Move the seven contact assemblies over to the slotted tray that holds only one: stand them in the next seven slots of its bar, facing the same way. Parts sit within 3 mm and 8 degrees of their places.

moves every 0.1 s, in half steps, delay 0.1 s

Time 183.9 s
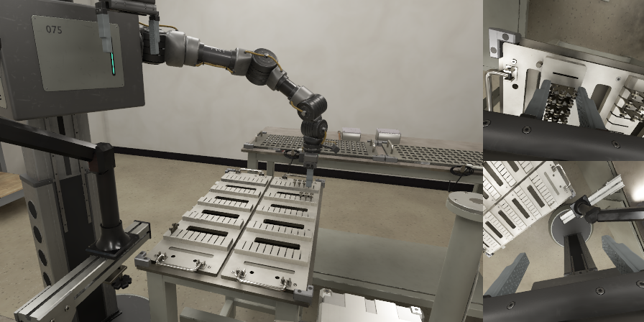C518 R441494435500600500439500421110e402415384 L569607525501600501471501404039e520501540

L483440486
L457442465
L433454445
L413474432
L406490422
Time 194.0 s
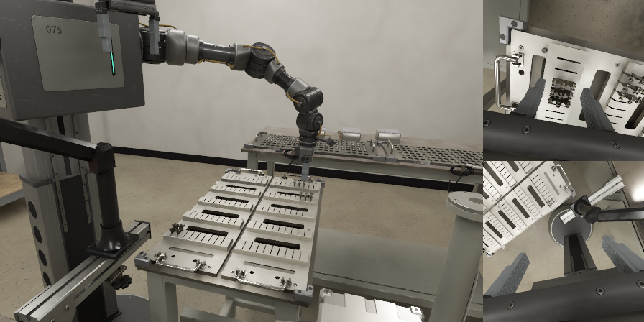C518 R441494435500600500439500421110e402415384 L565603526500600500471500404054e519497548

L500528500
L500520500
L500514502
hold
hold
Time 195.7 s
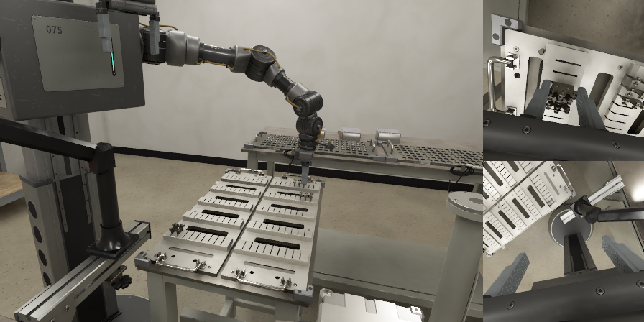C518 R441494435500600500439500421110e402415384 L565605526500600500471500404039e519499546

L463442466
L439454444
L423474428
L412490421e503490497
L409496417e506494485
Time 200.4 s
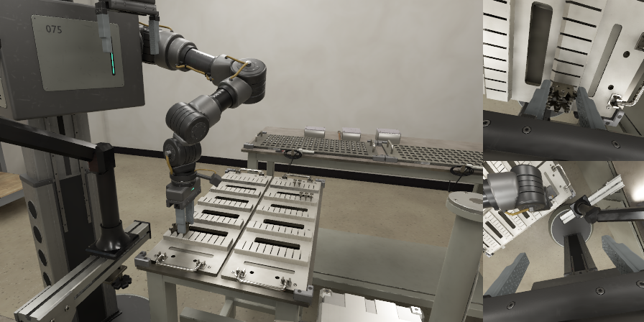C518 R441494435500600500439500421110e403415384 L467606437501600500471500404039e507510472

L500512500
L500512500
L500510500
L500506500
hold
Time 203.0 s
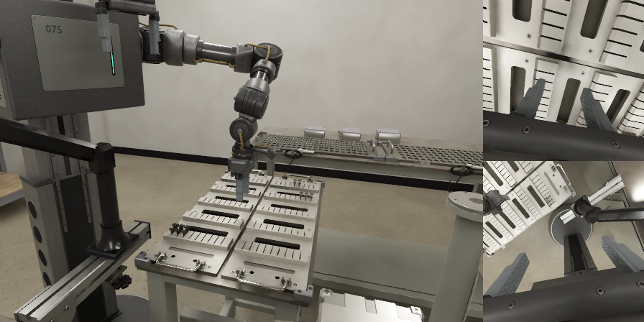C518 R441494435500600500439500421110e403415384 L507599476500600500471500404054e523497525

L589498585
L589500585
L589500585e485486564
L587500584e488486551
L587500584
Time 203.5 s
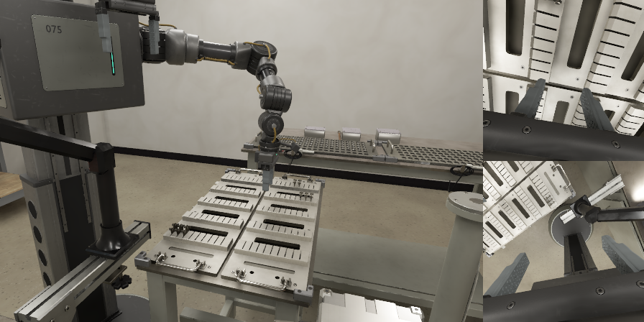C518 R441494435500600500439500421110e403415384 L529599496500600500471500404054e520494546

L587500584
L587498583
L582502579
L574504571
L562506560
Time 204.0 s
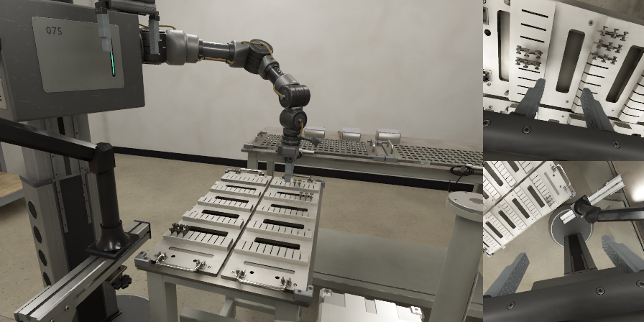C518 R441494435500600500439500421110e402415384 L550599517500600500471500404054e517493554

L549510547
L532512530
L519512517
hold
hold
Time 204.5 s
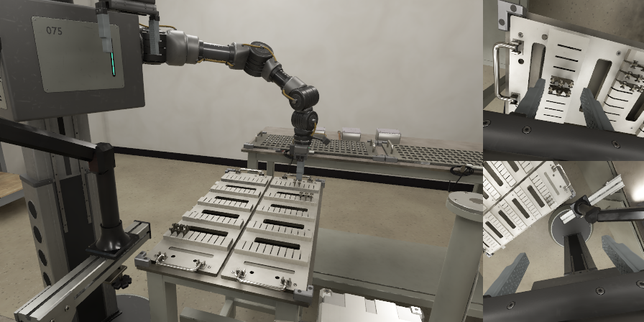C518 R441494435500600500439500421110e402415384 L561601527500600500471500404054e518495553

L500500500
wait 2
L498510500
L498522500
L500530500
L500528500
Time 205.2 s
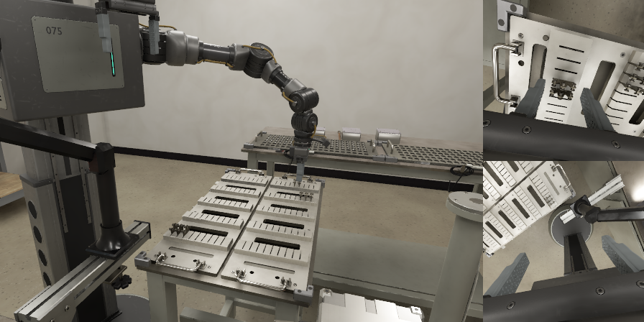C518 R441494435500600500439500421110e402415384 L561604527500600500471500404054e518497552

L500522500
L500514498
hold
L500500500
hold
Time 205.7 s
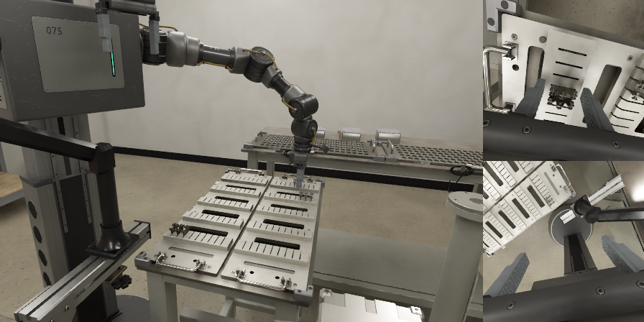C518 R441494435500600500439500421110e402415384 L561609527500600500471500404054e518500550

L498498500500500500460
L500498500500500500460e503494495
L500500500500500500460
L500500500500500500460
L498500500500500500490
L498500500500500500490
L500496500500500500490
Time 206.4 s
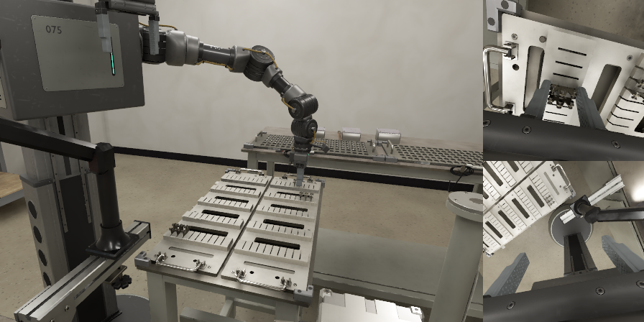C518 R441494435500600500439500421110e402415384 L561608527500600500471500404039e518499550

L500488500
L500472500
L499454498
L487444487
L467442467
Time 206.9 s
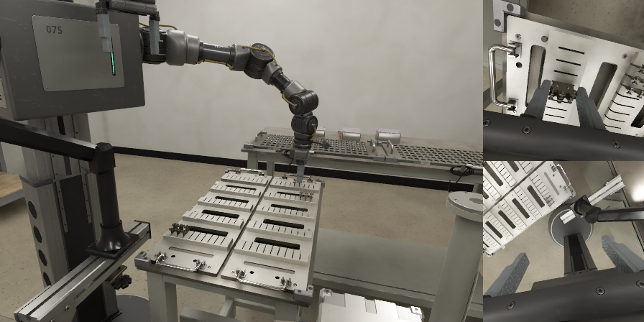C518 R441494435500600500439500421110e402415384 L561604527500600500471500404039e518496552

L445454446
L430472430
L419488417
L416498414e510494474
L414500412e513496464
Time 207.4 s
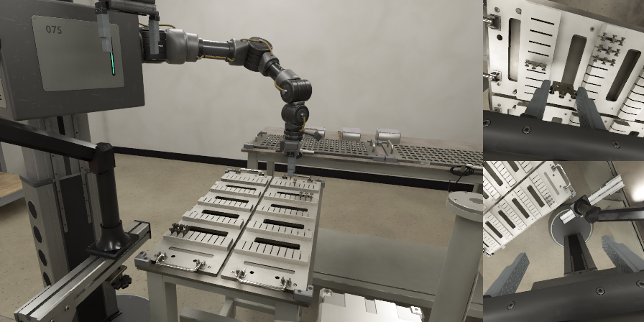C518 R441494435500600500439500421110e402415384 L548594514501600500471500404039e517491555

L416500414
L416500414
L416500414
L416498412
L416500414
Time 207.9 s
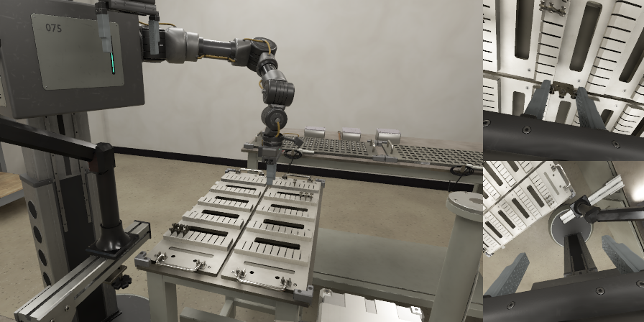C518 R441494435500600500439500421110e403415384 L528595493501600500471500404039e520492544

L416500414e514508409
L416500414
L416498414
L415498416
L418500415
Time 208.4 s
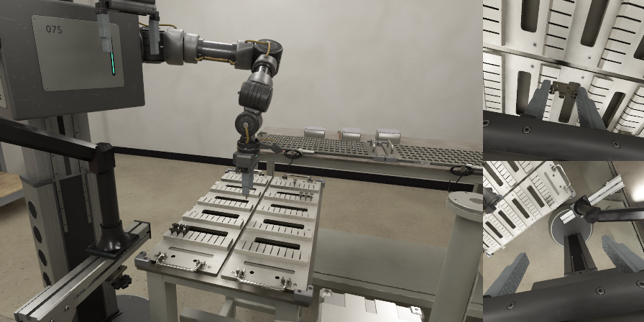C518 R441494435500600500439500421110e403415384 L507594472500600500471500404039e523495522

L416500414
L416500414e479510382
L417500416e469510380
L421500417e465506387
L425502425e461512398
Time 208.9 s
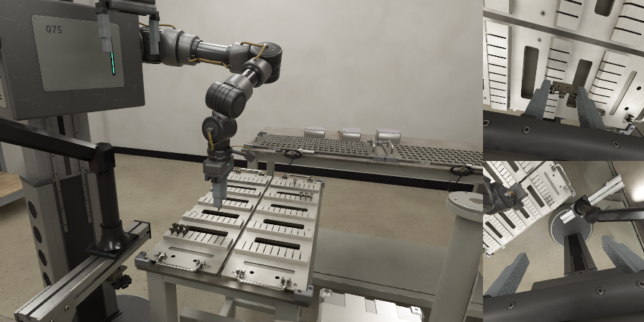C518 R441494435500600500439500421110e403415384 L487595452501600500471500404039e519498495

L435508435
L445518446
L460526460
L478534478
L492532492
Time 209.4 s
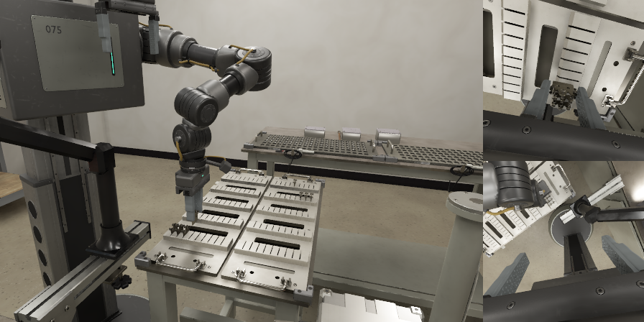C518 R441494435500600500439500421110e402415384 L472598437500600500471500404039e511503475

L498526500
L500514500
hold
hold
hold
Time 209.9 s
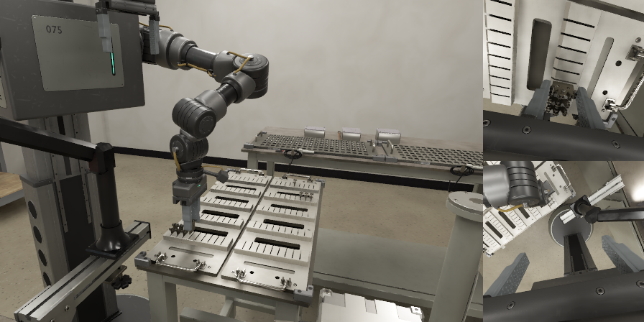C518 R441494435500600500439500421110e402415384 L471603436500600500471500404039e509507474

L500502500
L500504500
L500508500
L500508500
L500508500
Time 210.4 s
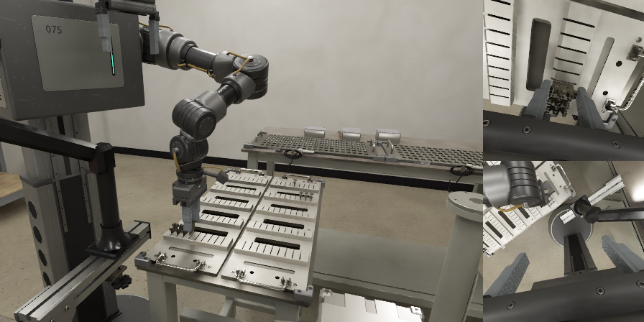C518 R441494435500600500439500421110e402415384 L471604435500600500471500404039e509507474

hold
L502502499
hold
L502502500
hold
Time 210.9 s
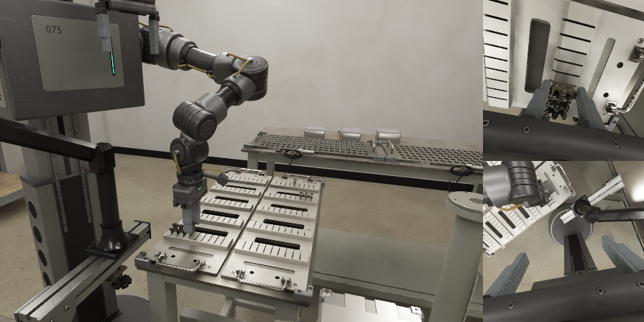C518 R441494435500600500439500421110e402415384 L471605435500600500471500404039e509508474

L498502501
L495502503
L496504501
L500506500
L500508500
L502510500
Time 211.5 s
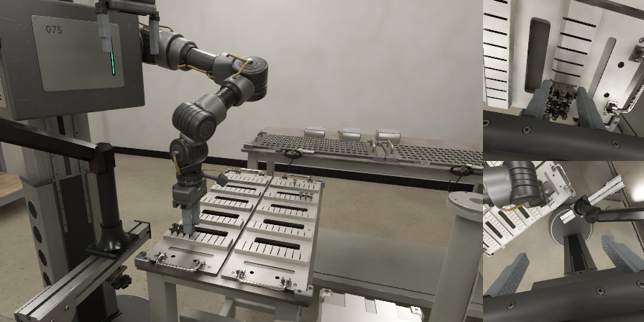C518 R441494435500600500439500421110e402415384 L471606435500600500471500404039e508509474

L500512500
L500512500
L500510500
hold
hold
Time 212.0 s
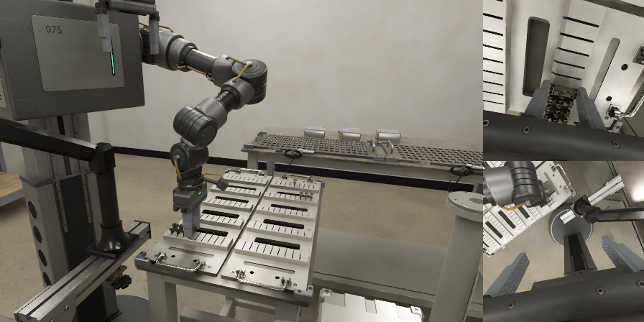C518 R441494435500600500439500421110e402415384 L471608435500600500471500404039e508511474

hold
L500500500500500500515
hold
hold
hold
hold
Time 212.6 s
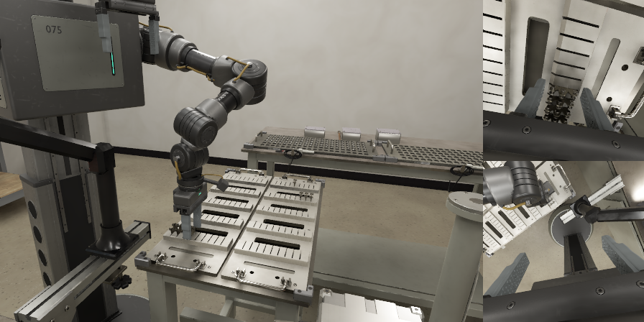C518 R441494435500600500439500421110e402415384 L471608435500600500471500404054e508511474

hold
L500492500
L500476500
L508462510
L524454528
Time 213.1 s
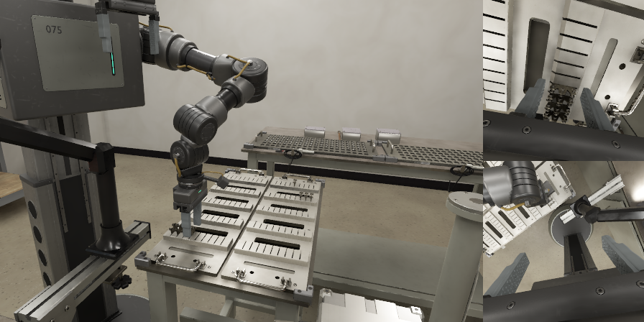C518 R441494435500600500439500421110e402415384 L471606435500600500471500404054e508510474

L546460550
L566474569e543468580
L577488584e544472599
L581496589
L579498591
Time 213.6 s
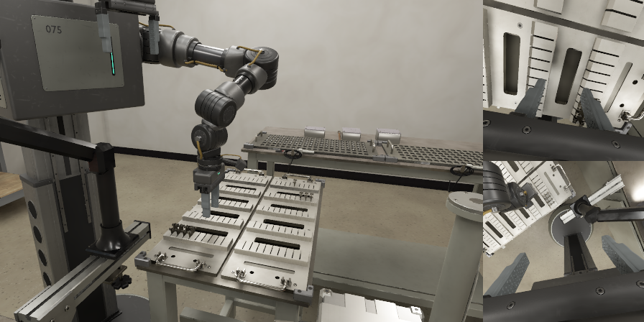C518 R441494435500600500439500421110e402415384 L485599450500600500471500404054e517502489

L580500589
L580500587
L581500589
L580500589e504482606
L580500589e498480596
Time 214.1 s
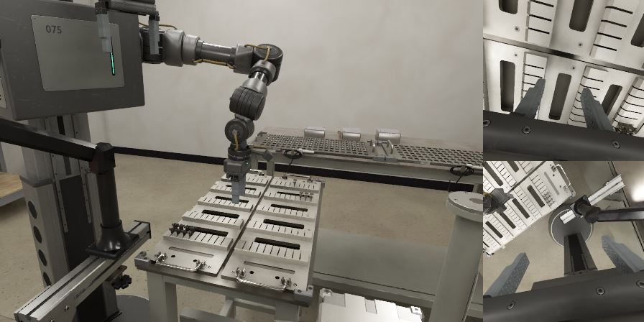C518 R441494435500600500439500421110e402415384 L504599471500600500471500404054e523498518

L580500587
L580500587
L580500587
L578498586
L578498586
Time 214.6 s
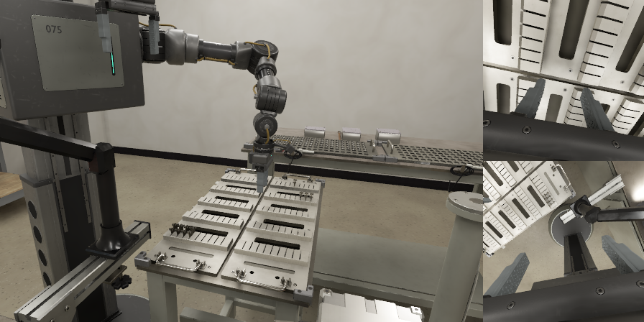C518 R441494435500600500439500421110e403415384 L524599493500600500471500404054e521495541

L580500587
L580500587e485486546
L580500587
L577500582
L572504579
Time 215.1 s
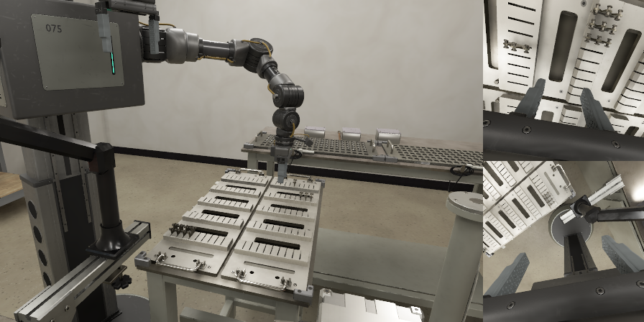C518 R441494435500600500439500421110e403415384 L543599514500600500471500404054e517492554

L560506568
L549508555
L534510539
L522510522
L512510511
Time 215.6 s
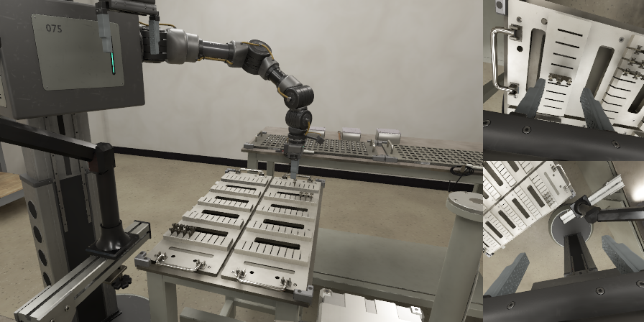C518 R441494435500600500439500421110e403415384 L556601528500600500471500404054e516493557

hold
hold
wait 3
L499498498
hold
hold
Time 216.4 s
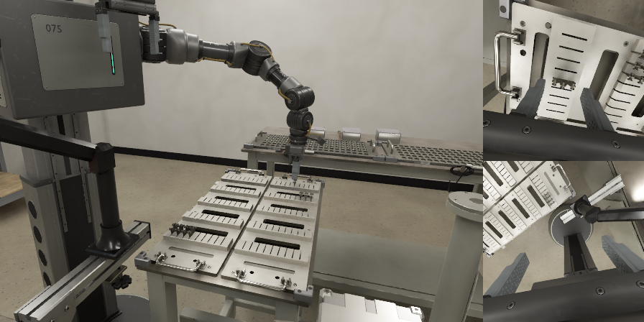C518 R441494435500600500439500421110e403415384 L557602529500600500471500404054e516494556

hold
L498512500
L498524500
L498530500
L500528498
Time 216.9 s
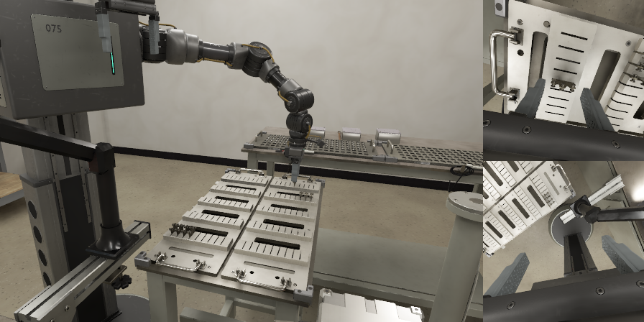C518 R441494435500600500439500421110e403415384 L556605529500600500471500404054e516495556

L500522498
L500514500
hold
hold
hold
L500500500500500500460
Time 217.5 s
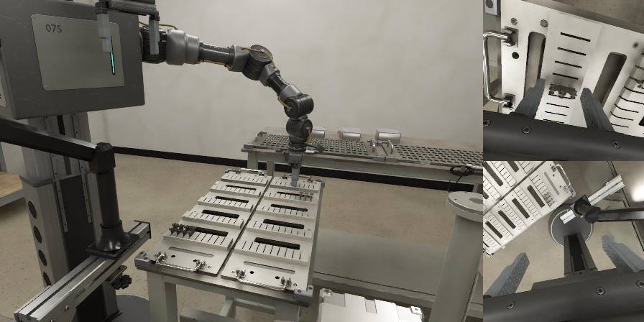C518 R441494435500600500439500421110e403415384 L556609528500600500471500404054e517498554

L500500500500500500460
L498500500500500500460
L498500500500500500490
L500494500500500500490
L500484500500500500490
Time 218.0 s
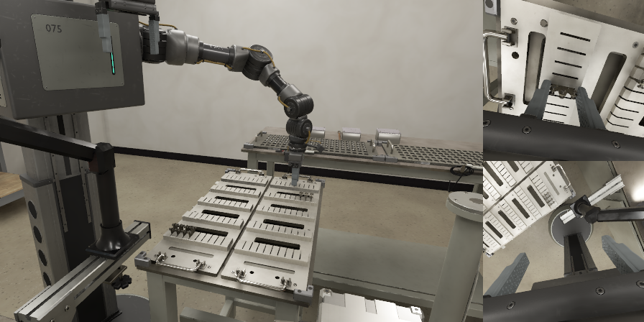C518 R441494435500600500439500421110e403415384 L556609528500600500471500404039e517498554

L499468498
L497452497
L483442484
L464442461
L444456435e504474501
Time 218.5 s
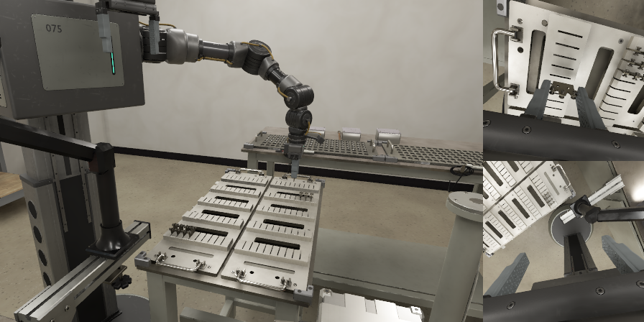C518 R441494435500600500439500421110e403415384 L555599526501600500471500404039e516494557

L430476415e508480483
L421490407e513496470
L420498405e516502459
L417500406
L417500406
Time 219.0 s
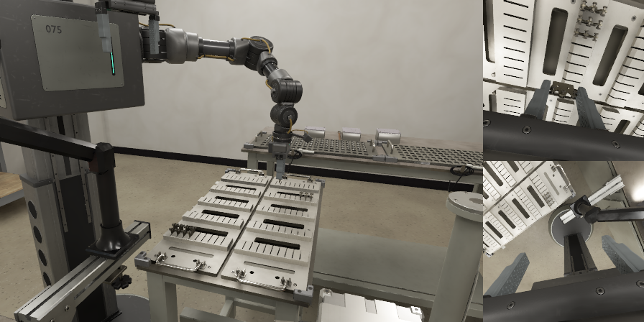C518 R441494435500600500439500421110e403415384 L537594506501600500471501404039e518490554

L418500404
L418500404
L420500405e518508408
L417500406
L417500406
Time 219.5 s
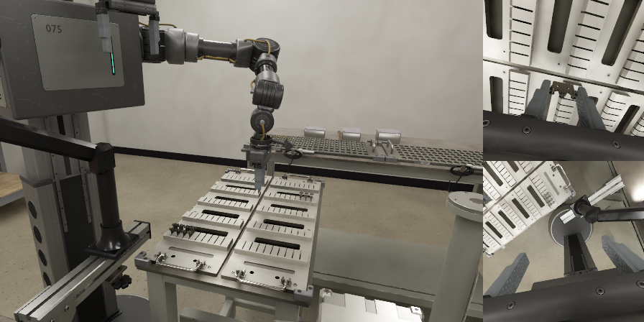C518 R441494435500600500439500421110e403415384 L517595483501600500471500404039e522493536

L417498406
L418500404
L418500404
L418500404e482512376
L416498404e474508375
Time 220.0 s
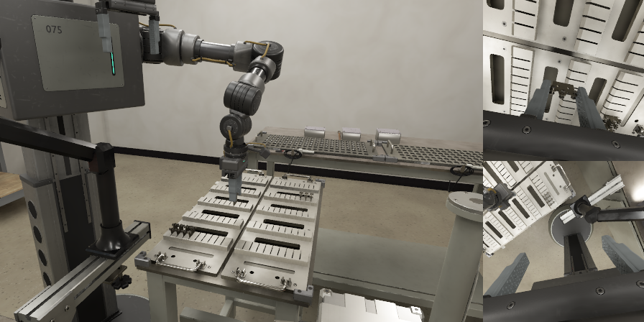C518 R441494435500600500439500421110e403415384 L498595460500600500471500404039e523496510

L419500407e467510379
L426502413e462510390
L436508425e461514406
L444514435e461518421
L458524453e466528443
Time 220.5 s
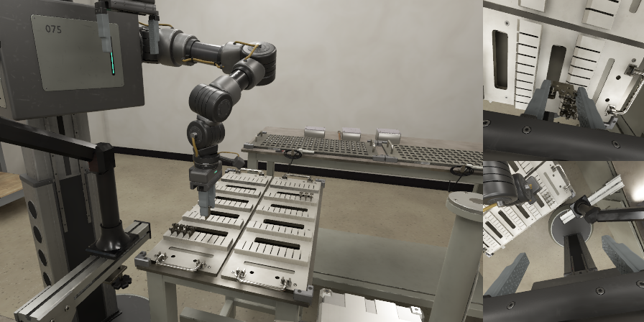C518 R441494435500600500439500421110e403415384 L480596439500600500471501404039e515499482

L476532472
L491534487
L499526498
L500516500500500500500
hold
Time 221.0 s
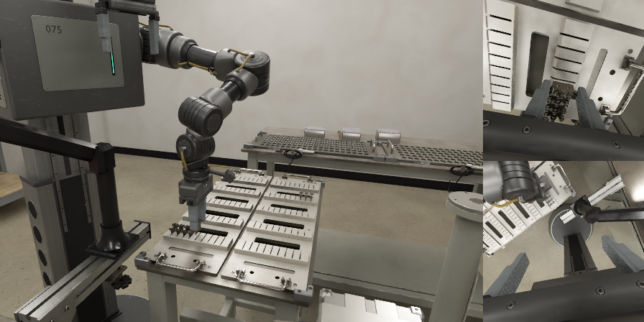C518 R441494435500600500439500421110e403415384 L475602434500600500471500404039e510505475

hold
hold
L500502502
L500506502
L498510501
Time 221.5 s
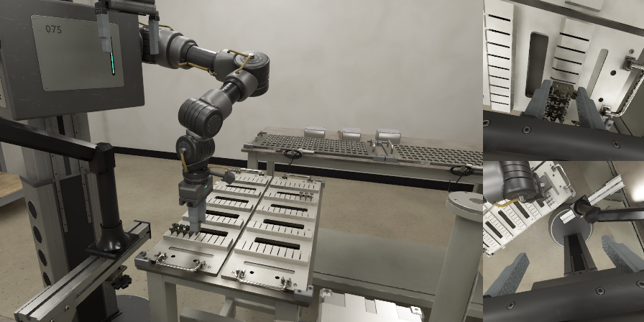C518 R441494435500600500439500421110e403415384 L475603434500600500471500404039e510505475

L498510500
L500508500
L502504500
L504502501
L504502499
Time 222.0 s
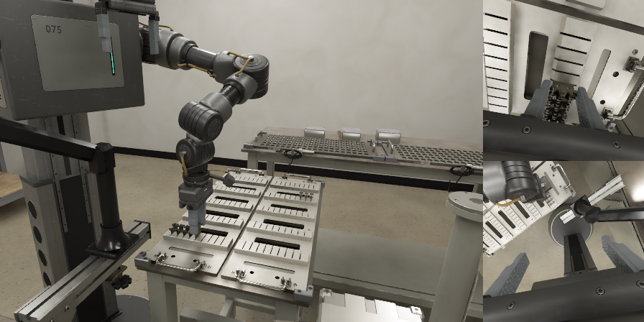C518 R441494435500600500439500421110e403415384 L475605434500600500471500404039e509507475

hold
L498502500
L496502501
L494502501
L496504501
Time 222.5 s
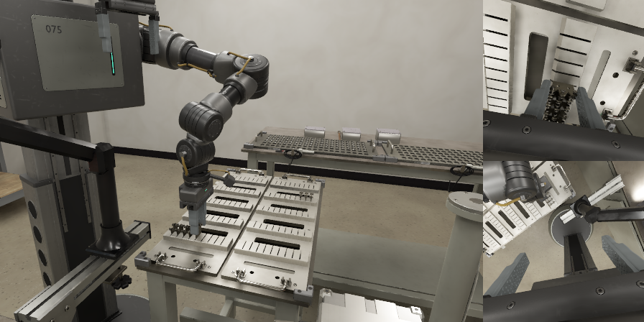C518 R441494435500600500439500421110e403415384 L475605434501600500471500404039e509507475

L500506500
L500508500
L502510500
L500512500
L500512500
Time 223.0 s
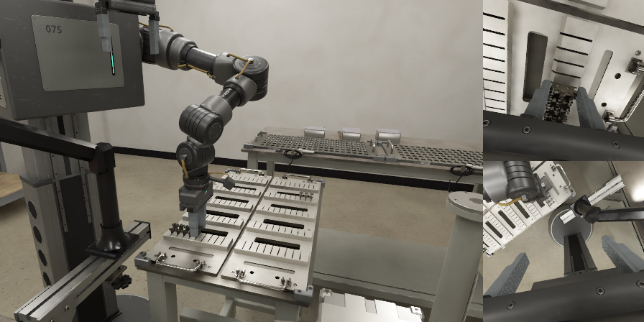C518 R441494435500600500439500421110e403415384 L475607434500600500471500404039e509508475

L500510500
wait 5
L500500502
hold
hold
hold
L500500500500500500515
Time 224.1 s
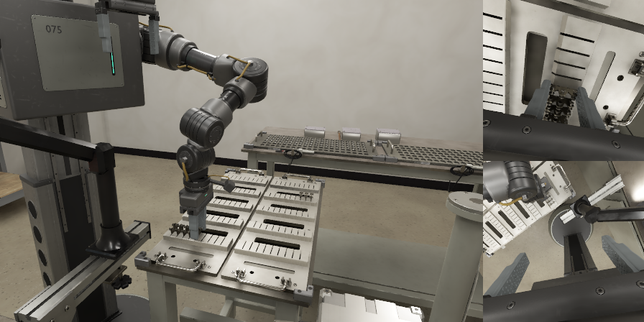C518 R441494435500600500439500421110e403415384 L475609434500600500471500404039e509510475

hold
hold
hold
L500492500
L500474500
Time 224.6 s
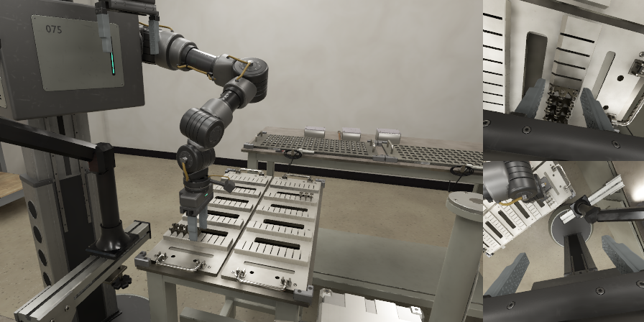C518 R441494435500600500439500421110e403415384 L475609434500600500471500404054e509510475

L513460507
L534452522
L560460541
L583474559
L597488568e540468590
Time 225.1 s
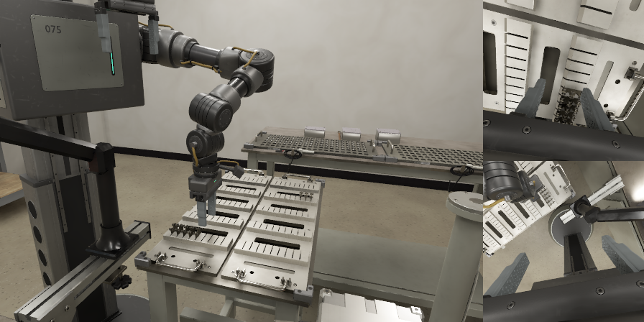C518 R441494435500600500439500421110e403415384 L483600439501600500471500404054e513503481

L603496570e535474595
L603498570
L601500569
L603500570
L603500570
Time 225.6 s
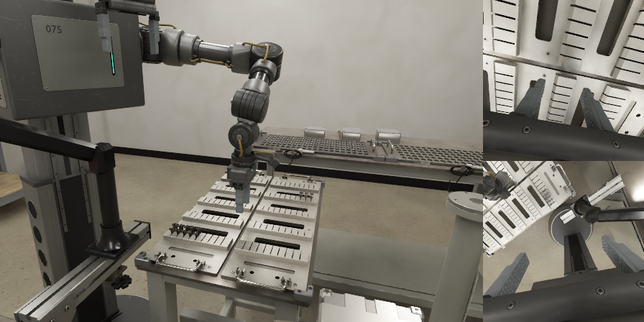C518 R441494435500600500439500421110e403415384 L508599456500600500471500404054e522498504

L604500572
L602500572e505484567
L603500570e502484554
L603500568
L601500567
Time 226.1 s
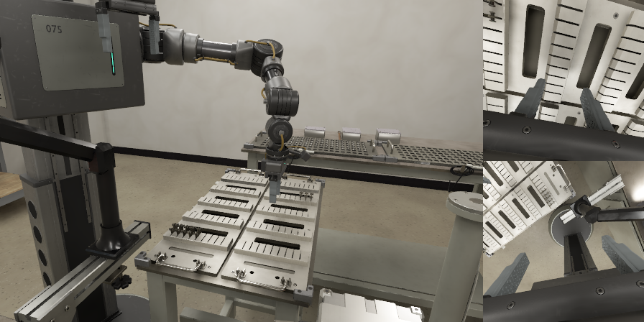C518 R441494435500600500439500421110e403415384 L533599473500600500471500404054e523495521

L600502571
L599500569
L592502563
L580504554
L565506544
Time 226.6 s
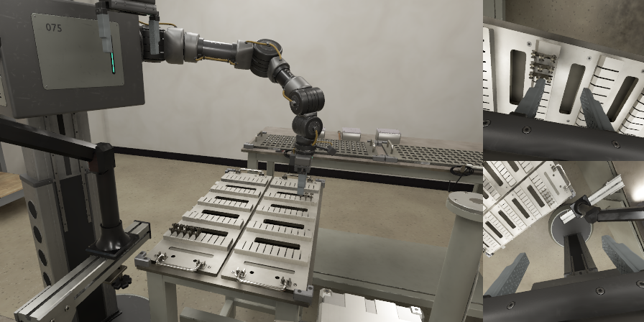C518 R441494435500600500439500421110e403415384 L557599490500600500471500404054e523494528

L546510532
L528512519
L514512510
hold
hold
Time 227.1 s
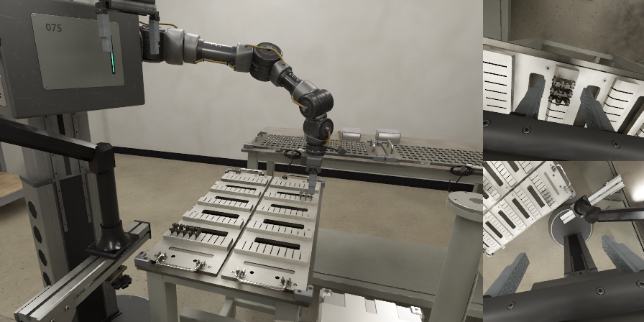C518 R441494435500600500439500421110e403415384 L565602496500600500471500404054e523497525

hold
L500510498
L499522498
L499532498
L500530500
L500522500
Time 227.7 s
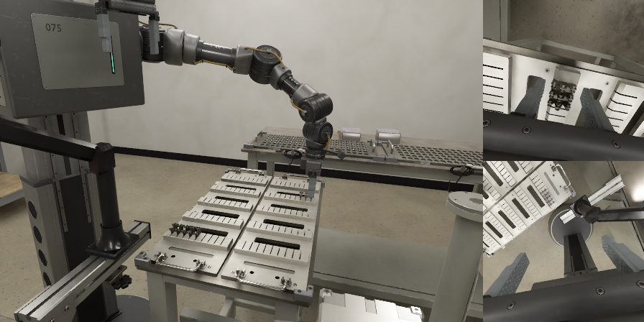C518 R441494435500600500439500421110e403415384 L565605495500600500471500404054e522500524

L500512500
hold
L498502500
hold
L500500500500500500460
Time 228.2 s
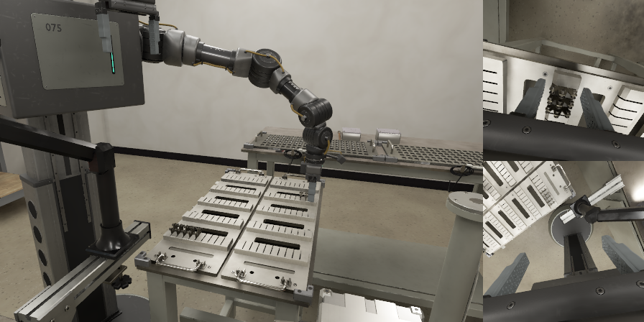C518 R441494435500600500439500421110e403415384 L565609495500600500471500404054e522503522

L500500500500500500460
L500500500500500500460
hold
L500498500500500500460
hold
